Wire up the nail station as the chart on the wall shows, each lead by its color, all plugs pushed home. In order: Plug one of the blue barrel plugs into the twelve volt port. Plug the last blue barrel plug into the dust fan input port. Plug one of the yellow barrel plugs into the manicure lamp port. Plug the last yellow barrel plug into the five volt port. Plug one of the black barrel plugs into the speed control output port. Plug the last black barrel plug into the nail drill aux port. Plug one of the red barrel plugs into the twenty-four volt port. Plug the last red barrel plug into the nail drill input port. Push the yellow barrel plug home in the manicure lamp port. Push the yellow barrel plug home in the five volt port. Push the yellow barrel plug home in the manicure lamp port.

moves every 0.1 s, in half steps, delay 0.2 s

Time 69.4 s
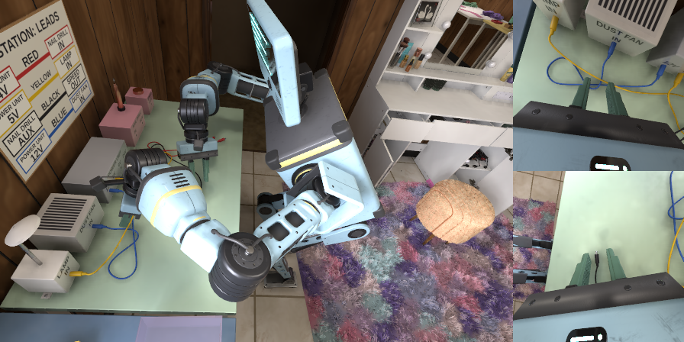C546 R477658389510591459409492460030e482622486 L434662348463592490483504598030e512620299

L596474452504494488500
L603478466505494487500
L608478475504494485500
L610480481504492485500
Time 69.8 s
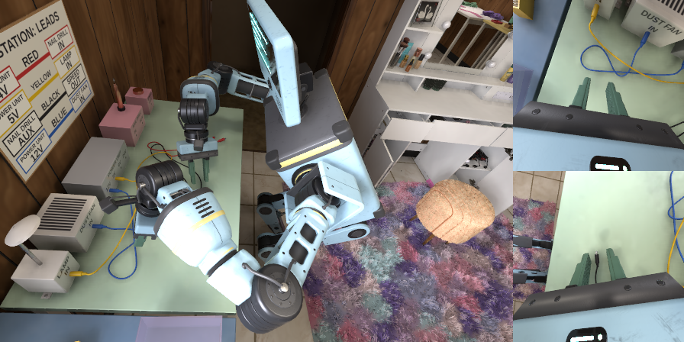C546 R477658389510591459409492460030e482622486 L452656335470595491480502598030e526625289

L606480481505492487500
L585484486504492488500
L558488489503490491500
L531494496
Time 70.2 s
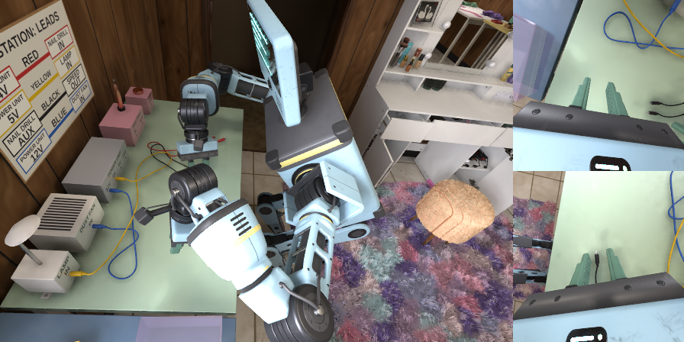C546 R477658389510591459409492460030e482622486 L475652330479598493475501597030e538628284

hold
L501500502501500497500
L498500501
hold
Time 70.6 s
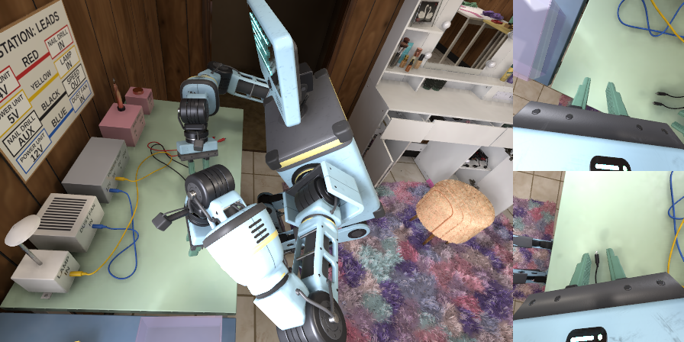C546 R477658389510591459409492460030e482622486 L480651329482598494471501596030e540628283

R499502498
R488518496502500496500
R477536494503502491500
R470550491504504488500
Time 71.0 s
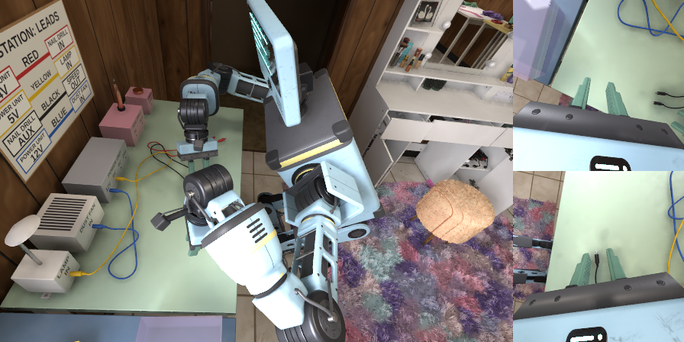C546 R477658388510591459409492460030e482623485 L480651329483598494471501596030e540628284

R470558491505506489500e496532476
R479548495504504492500e499518484
R492530498e498514494
R498518501500502500500e498510501
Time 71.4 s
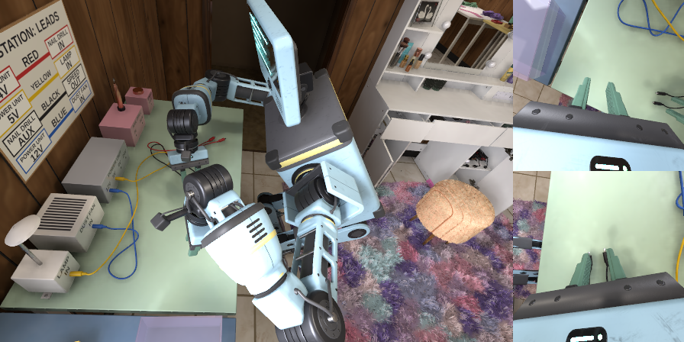C546 R471669387516591462407501462030e481629481 L480651329483598494471501596030e540628284

R500510500
L500500500
R500502500
hold
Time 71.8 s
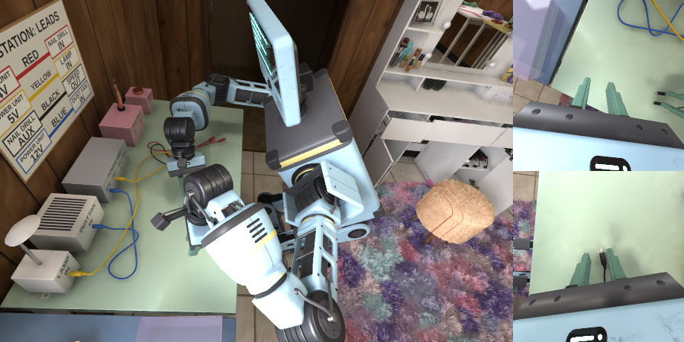C546 R470672387517591462407502463030e481630481 L480651329483598494471501596030e540628284

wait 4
R497500499
hold
hold
hold
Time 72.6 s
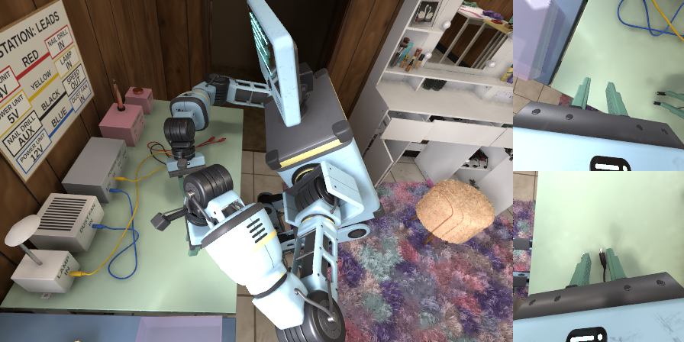C546 R470673387516591462407501463030e481631481 L480651329483598494471501596030e540628284

R495516506
R491530511500498500500
R491534508
R496530505498498501500
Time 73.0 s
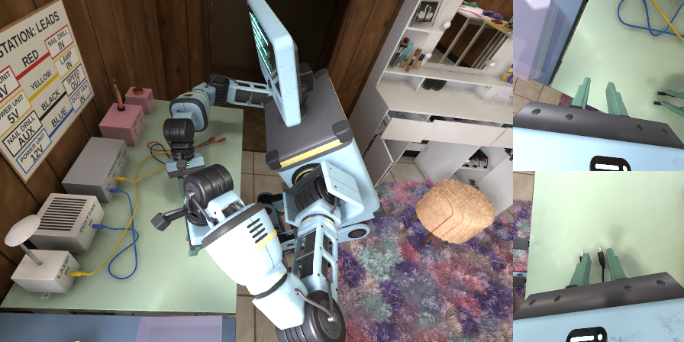C546 R468676388517591462407501463030e481633482 L480651329483598494471501596030e540628284

R498520501
R500512500
R500506500
hold
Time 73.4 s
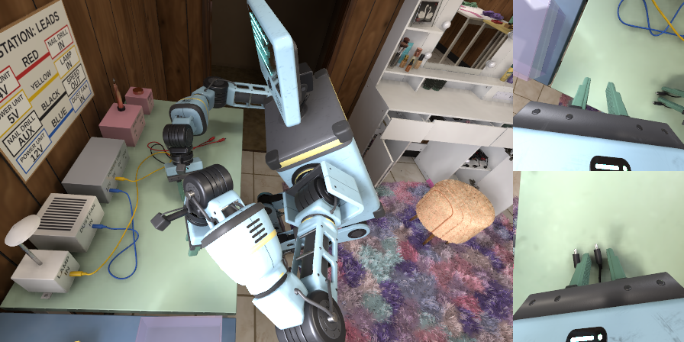C546 R468680389516591461407500462030e480635483 L480651329483598494471501596030e540628284

hold
R500506500502500499470
hold
hold
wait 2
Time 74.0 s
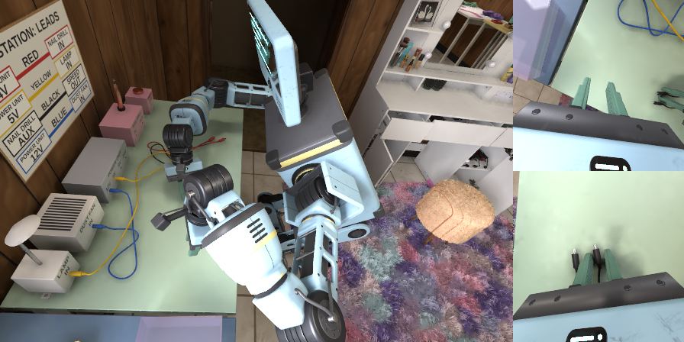C546 R467680389516591461407500462011e480635483 L480651329483598494471501596030e540628284

hold
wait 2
R502478499502510499500
R499448503502522499500e503458512
R487428523500536500500e505442535
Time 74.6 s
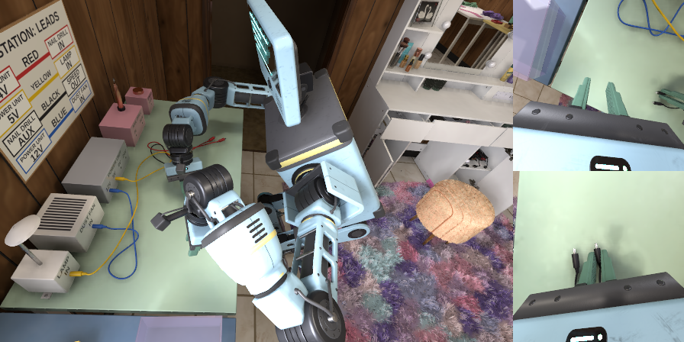C546 R467680389516591461407500462011e480635483 L480651329483598494471501596030e540628284

R474432551500548500500
R463458581500550500500
R456484602500548500500
R454500614500546500500e519486606
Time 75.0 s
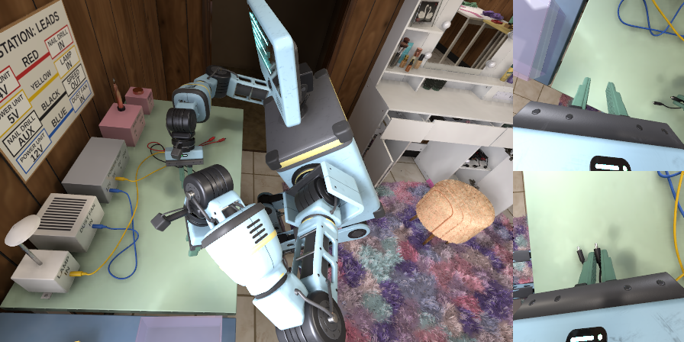C546 R464666396504591458400501492011e482624495 L480651329483598494471501596030e540628284

R456502612500546500500e524486595
R454502611503546501500e528488587
R454502614503546501500e531492581
R456502612502546499500e534496578
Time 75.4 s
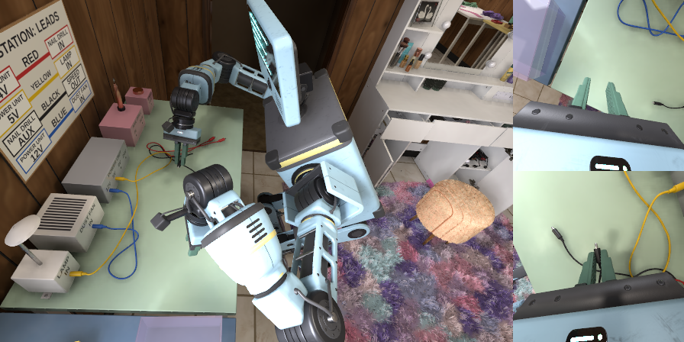C546 R454666420489591459404501527011e487622517 L480651329483598494471501596030e540628284

R456502612500546500500e535502573
R455502615501546502500e537500565
R455502615503546501500e538498559
R455500615503546501500e535502551
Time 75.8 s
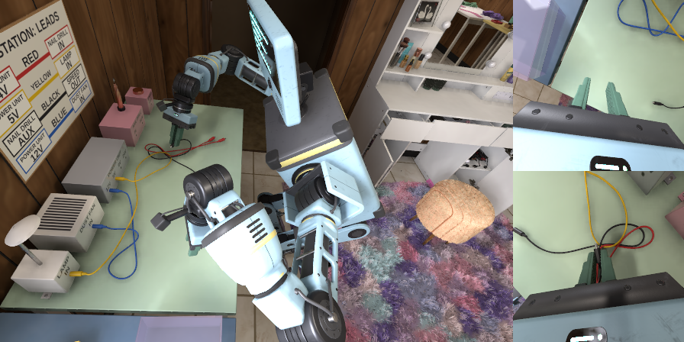C546 R445666445476591466419500558011e495622533 L480651329483598494471501596030e540628284

R456500612500546500500e534504547
R457502614500546500500e533504541
R456504617501546502500e533502538
R454504611503548501500e526500528
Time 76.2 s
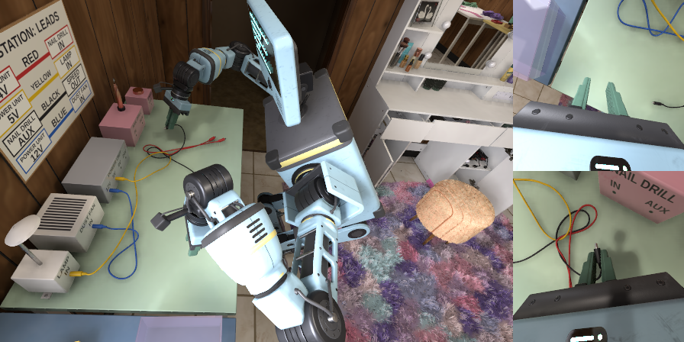C546 R435666469466591476443501582011e502622543 L480651329483598494471501596030e540628284

R454502599503550501500
R454506570501550502500
R455510540501546502500
R468508517501534502500
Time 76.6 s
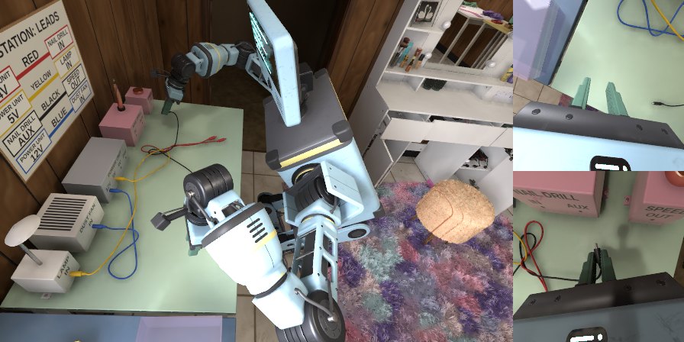C546 R426667492460591491477500597011e505623547 L480651329483598494471501596030e540628284

R482504505501520502500
R491502501500510500500
R494502499500504500500
hold
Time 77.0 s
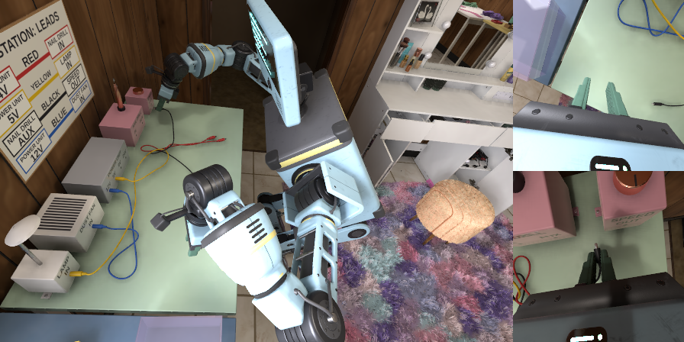C546 R420669496458591500498499600011e502623543 L480651329483598494471501596030e540628284

hold
R500500500500500500500
hold
hold
